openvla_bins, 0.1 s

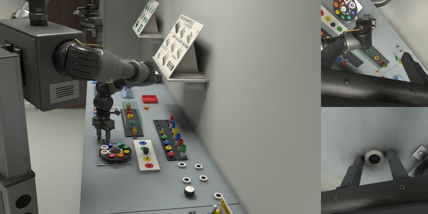R -292 168 1595, -7 92 39, 83 27 -49, 47. L -310 -286 1409, -7 92 39, -71 -32 63, 110. Base. Camera 808, 7 -92 -39

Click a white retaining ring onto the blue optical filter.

128 128 128 128 128 128 15 128 128 128 128 128 128 255 128 128 128
